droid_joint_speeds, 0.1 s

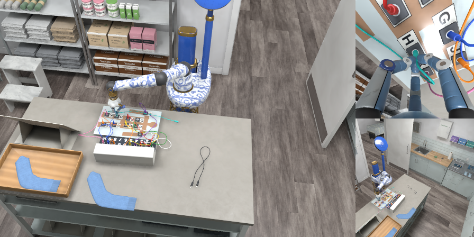R joints 19 62 -66 79 58 74 -27, 391 -446 62, 2 -1 -100, 50 -87 2, 0, tips 0 -5 145, 10 7 147, -2 3 144. Torso joints 526. Base. Camera 1849 149 1796, -64 -7 -76, -12 99 1

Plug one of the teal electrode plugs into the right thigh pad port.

[-0.12, -0.16, -0.06, 0.20, 0.00, -0.11, -0.08, 0.72, 0.000, -0.031, 0.028, 0.024, 0.013, 0.043, -0.029, 0.025, 0.054, -0.001, 0.000, 0.000, 0.00]
